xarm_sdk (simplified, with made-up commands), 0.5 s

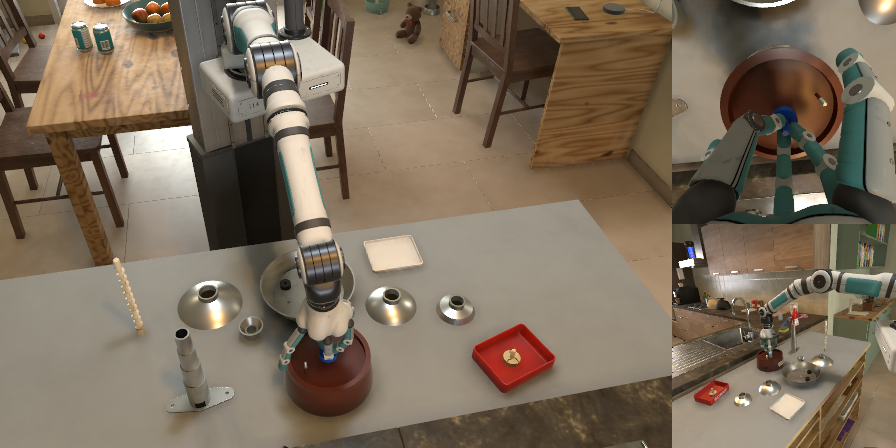R 748 -186 111, -2 5 -100, 98 20 -1, 5, tips 0 -10 146, 89 -29 145, 7 9 147, -6 8 147, -89 -29 145. Base. Camera 1384 -542 1096, -64 38 -67, 51 86 0
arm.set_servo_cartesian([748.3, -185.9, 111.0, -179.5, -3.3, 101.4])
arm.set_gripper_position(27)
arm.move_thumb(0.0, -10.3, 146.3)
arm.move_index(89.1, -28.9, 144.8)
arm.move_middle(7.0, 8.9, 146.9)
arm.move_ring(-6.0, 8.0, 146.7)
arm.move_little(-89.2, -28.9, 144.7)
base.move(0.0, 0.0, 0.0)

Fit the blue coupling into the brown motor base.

arm.set_servo_cartesian([748.2, -185.9, 98.6, -179.4, -3.3, 101.4])
arm.set_gripper_position(0)
arm.move_thumb(0.0, -2.2, 141.9)
arm.move_index(88.8, -28.8, 145.0)
arm.move_middle(0.0, 1.7, 141.8)
arm.move_ring(1.6, 0.9, 141.5)
arm.move_little(-89.1, -28.9, 144.8)
base.move(0.1, 0.2, 0.0)
